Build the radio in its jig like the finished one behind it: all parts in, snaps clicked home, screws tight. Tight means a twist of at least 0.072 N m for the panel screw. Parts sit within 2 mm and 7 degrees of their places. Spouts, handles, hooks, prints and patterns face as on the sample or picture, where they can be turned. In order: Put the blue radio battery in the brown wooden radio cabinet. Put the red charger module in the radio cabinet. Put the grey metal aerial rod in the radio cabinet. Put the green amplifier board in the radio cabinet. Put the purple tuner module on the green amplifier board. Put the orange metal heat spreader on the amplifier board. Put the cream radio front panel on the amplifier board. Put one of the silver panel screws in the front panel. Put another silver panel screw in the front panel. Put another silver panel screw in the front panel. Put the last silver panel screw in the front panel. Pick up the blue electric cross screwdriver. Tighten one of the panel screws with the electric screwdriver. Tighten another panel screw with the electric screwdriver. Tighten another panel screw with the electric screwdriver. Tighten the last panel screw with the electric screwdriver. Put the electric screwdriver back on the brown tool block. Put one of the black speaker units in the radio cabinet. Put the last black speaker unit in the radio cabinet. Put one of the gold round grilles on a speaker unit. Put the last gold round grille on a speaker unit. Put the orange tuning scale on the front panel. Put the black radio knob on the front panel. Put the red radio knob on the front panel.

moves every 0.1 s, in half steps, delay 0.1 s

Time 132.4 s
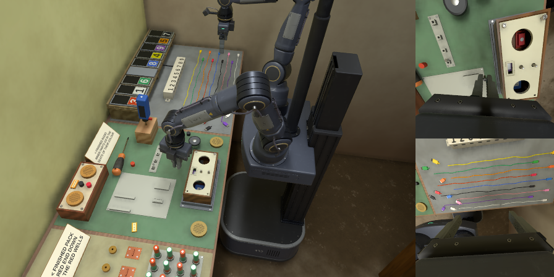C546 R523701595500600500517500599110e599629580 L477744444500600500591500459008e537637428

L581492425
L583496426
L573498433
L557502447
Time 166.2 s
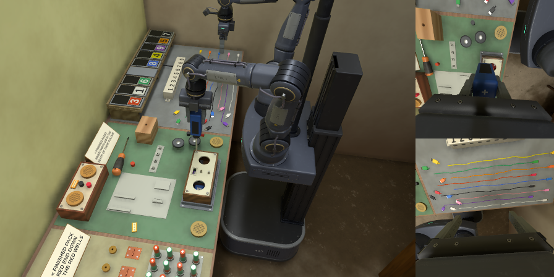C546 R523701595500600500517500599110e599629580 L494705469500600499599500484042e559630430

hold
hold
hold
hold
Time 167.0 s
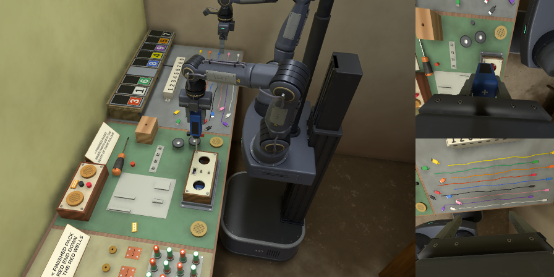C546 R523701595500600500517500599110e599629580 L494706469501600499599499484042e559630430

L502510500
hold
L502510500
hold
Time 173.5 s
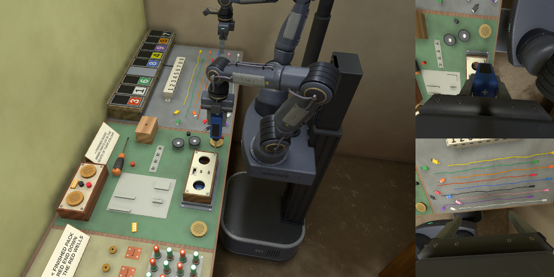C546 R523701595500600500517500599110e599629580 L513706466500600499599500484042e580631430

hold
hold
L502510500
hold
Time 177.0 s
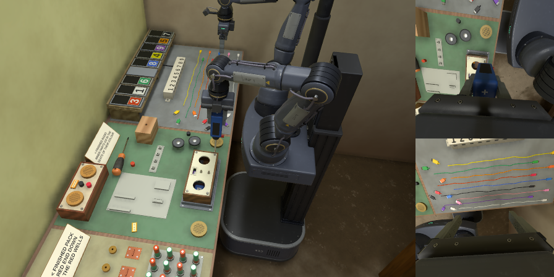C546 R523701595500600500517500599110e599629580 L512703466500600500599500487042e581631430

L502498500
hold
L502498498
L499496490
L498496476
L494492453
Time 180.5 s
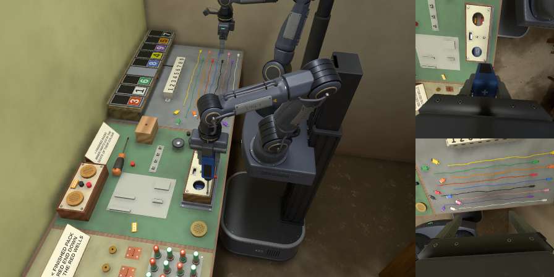C546 R523701595500600500517500599110e599629580 L505705418500600499599500484042e580630433

hold
hold
L500514500
hold
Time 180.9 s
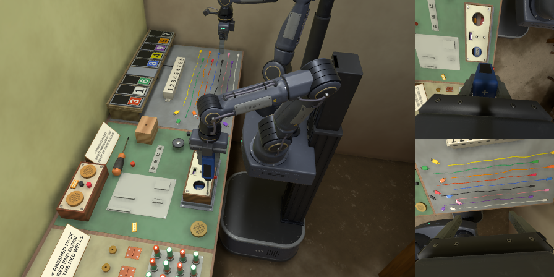C546 R523701595500600500517500599110e599629580 L505705418500600499599500484042e580630433

hold
hold
hold
hold
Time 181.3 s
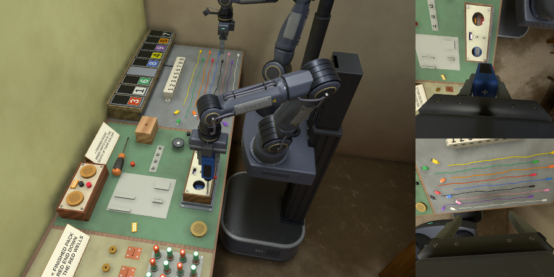C546 R523701595500600500517500599110e599629580 L505705418500600499599500484042e580630433

hold
L502512500
hold
hold
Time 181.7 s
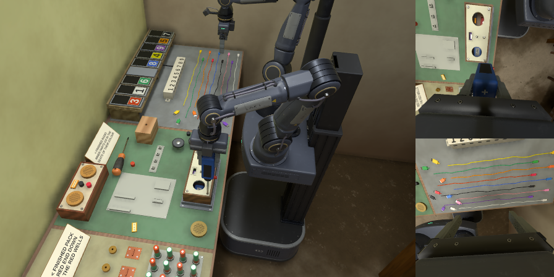C546 R523701595500600500517500599110e599629580 L505706418500600499599500484042e580630433

L500512500
hold
hold
L502512500
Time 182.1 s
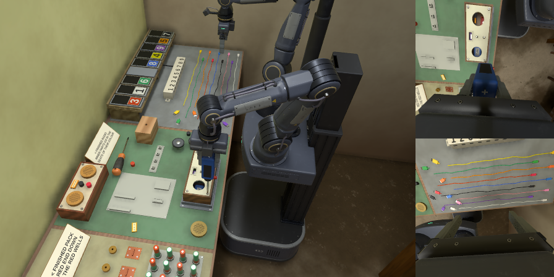C546 R523701595500600500517500599110e599629580 L505706418500600499599500484042e580630433

hold
hold
L500512500
hold
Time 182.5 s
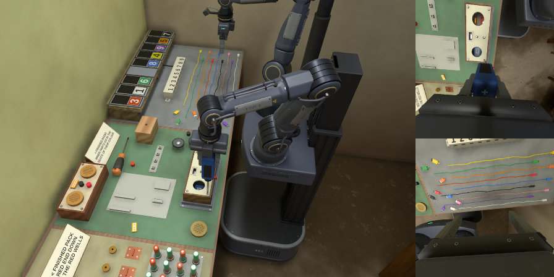C546 R523701595500600500517500599110e599629580 L505706418500600499599500484042e580630433

hold
hold
hold
hold
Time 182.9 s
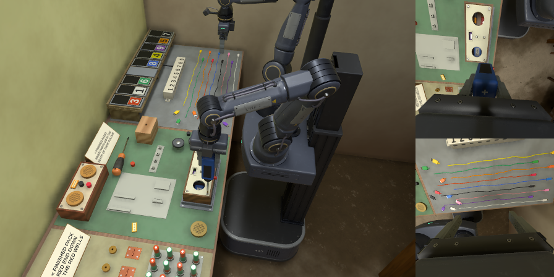C546 R523701595500600500517500599110e599629580 L505706418500600499599500484042e580630433

L502510500
hold
hold
hold
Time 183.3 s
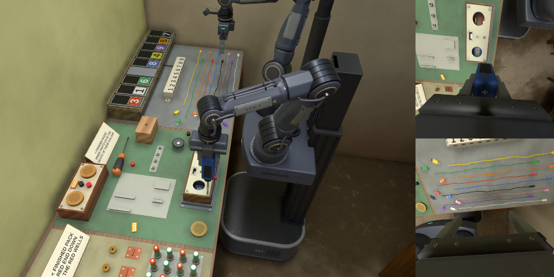C546 R523701595500600500517500599110e599629580 L505706418500600500599500485042e580630433

hold
L500512502
hold
hold
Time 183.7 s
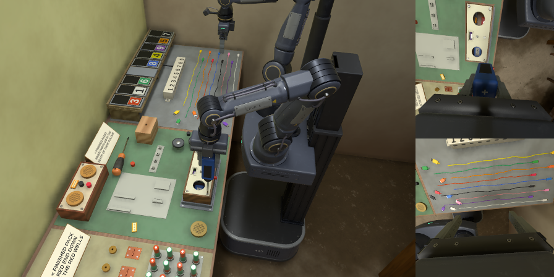C546 R523701595500600500517500599110e599629580 L505706418500600500599500485042e580630433

L500510500500500500500
L500506500500496500500
L502498500500496500500
L502488500
L502482500
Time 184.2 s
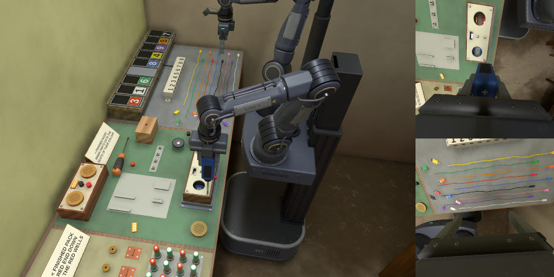C546 R523701595500600500517500599110e599629580 L505706418500600499599500488042e580630433

L502480500
hold
hold
hold
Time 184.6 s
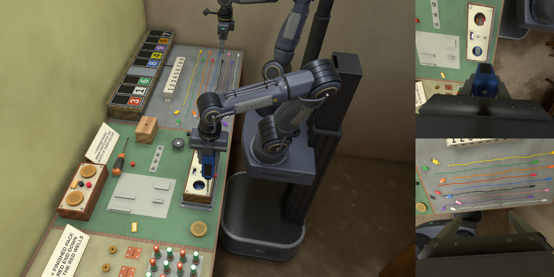C546 R523701595500600500517500599110e599629580 L505704418500600499599500488042e580630433

hold
L493496511
L484496525
L468496545
L454494562
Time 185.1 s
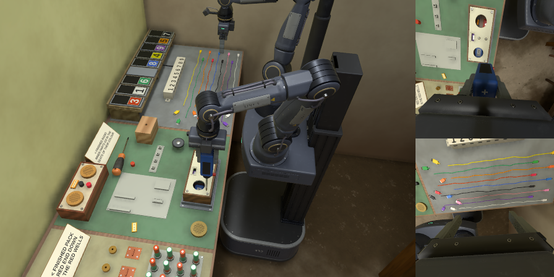C546 R523701595500600500517500599110e599629580 L502704422500600499599500488042e577630432

L442492577502502500500
L438494582
L438494584
L435494588
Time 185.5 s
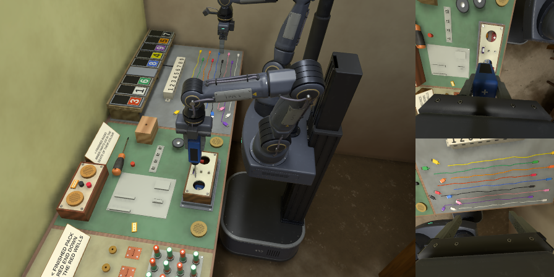C546 R523701595500600500517500599110e599629580 L492703436500600500599500487042e568630430

L438494586500502502500
L438494586
L438494584
L438494584
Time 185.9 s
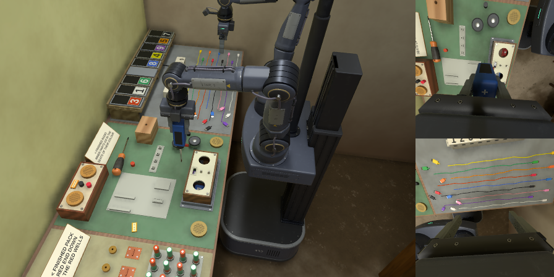C546 R523701595500600500517500599110e599629580 L477702455500600499599500486042e551631431

L438496584500502500500
L438496586
L438496586
L440496583
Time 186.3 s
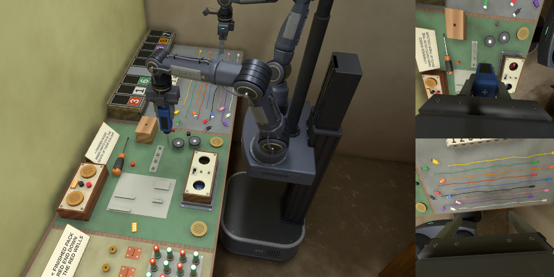C546 R523701595500600500517500599110e599629580 L462702476501600499599499485042e529636441

L438496584502502502500
L438498586
L440500583
L442502579500502500500
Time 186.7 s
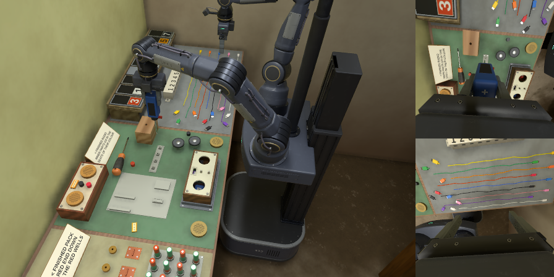C546 R523701595500600500517500599110e599629580 L448702494500600500599500484042e513644455

L452502564
L463502549
L477502528
L489502515
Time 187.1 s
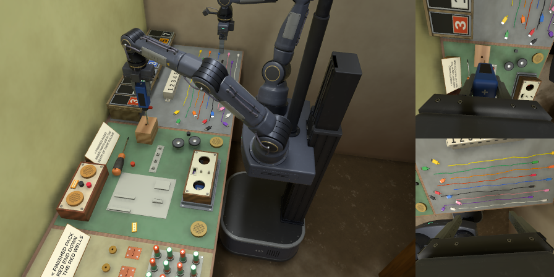C546 R523701595500600500517500599110e599629580 L439703506501600499599499483042e505651465

L495502508
hold
L500498500
hold
